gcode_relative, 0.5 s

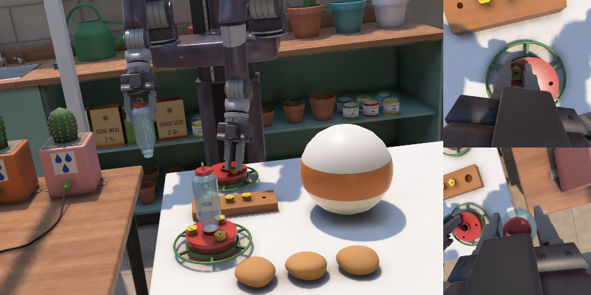R 501 -143 230, 45 5 -89, 11 -99 0, 56. L 490 101 67, 41 -9 -91, -19 -98 1, 21. Camera 1797 337 616, -92 -19 -34, -16 98 -11

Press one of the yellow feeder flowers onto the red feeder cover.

T1 G91 G1 X-0.7 Y0.1 Z0.4 A0.0 B0.0 C0.0 S49.2
T2 G91 G1 X-0.5 Y0.0 Z-6.3 A0.0 B0.0 C0.0 S0.0
